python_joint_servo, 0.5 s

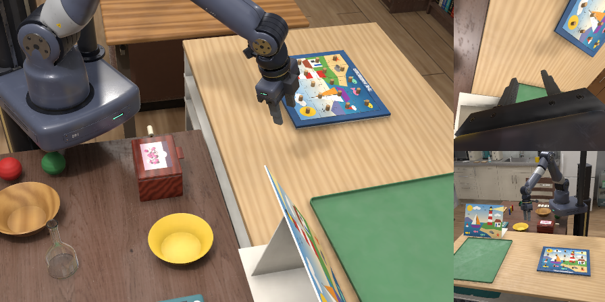R joints -34 44 77 14 47 11, 492 345 190, 8 27 -96, -26 93 24, 50. Torso joints 584. Base. Camera 1191 -486 1011, -55 51 -66, 66 75 3
arm.servo_j([-0.599, 0.760, 1.350, 0.251, 0.825, 0.192])
arm.gripper.move(0.050)
torso.move(0.584)
base.move(0.000, 0.000, 0.000)

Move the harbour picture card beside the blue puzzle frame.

arm.servo_j([-0.348, 0.763, 1.241, 0.317, 0.848, 0.213])
